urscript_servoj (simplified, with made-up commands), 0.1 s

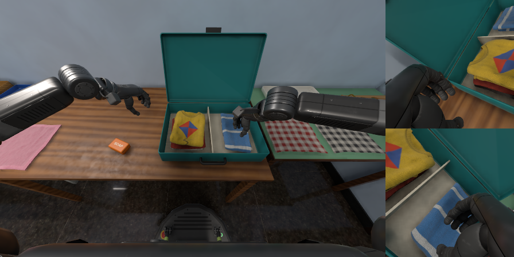R joints 104 58 -106 124 64 -66 64, 433 -197 160, -13 -1 -99, 98 17 -13, 33, tips 15 23 124, 21 71 126, 4 71 126, -12 72 122, -28 73 109. L joints 84 63 -75 111 79 -54 14, 503 213 217, 9 -8 -99, -81 58 -12, 37, tips 15 -21 124, 21 -72 125, 4 -73 125, -13 -73 122, -28 -76 110. Torso joints 266. Base. Head 0 48. Camera 101 0 590, 62 0 -78, 0 -100 0
right: servoj([1.8111, 1.0116, -1.8436, 2.1672, 1.1245, -1.1434, 1.1116])
right: rq_move(167)
right: set_thumb([0.015, 0.023, 0.124])
right: set_index([0.021, 0.071, 0.126])
right: set_middle([0.004, 0.071, 0.126])
right: set_ring([-0.012, 0.072, 0.122])
right: set_little([-0.028, 0.073, 0.109])
left: servoj([1.4626, 1.1080, -1.3134, 1.9456, 1.3708, -0.9459, 0.2514])
left: rq_move(157)
left: set_thumb([0.015, -0.021, 0.124])
left: set_index([0.021, -0.072, 0.125])
left: set_middle([0.004, -0.073, 0.125])
left: set_ring([-0.013, -0.073, 0.122])
left: set_little([-0.028, -0.076, 0.110])
set_torso([0.266])
set_base([0.000, 0.000, 0.0000])
set_head([0.0007, 0.8374])

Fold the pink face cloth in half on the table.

right: servoj([1.8404, 0.9960, -1.8087, 2.1671, 1.1590, -1.1212, 1.0330])
right: rq_move(163)
right: set_thumb([0.015, 0.022, 0.124])
right: set_index([0.021, 0.072, 0.126])
right: set_middle([0.004, 0.072, 0.126])
right: set_little([-0.027, 0.074, 0.109])
left: servoj([1.4656, 1.0990, -1.3189, 1.9496, 1.3265, -0.9675, 0.3182])
left: set_little([-0.027, -0.076, 0.109])
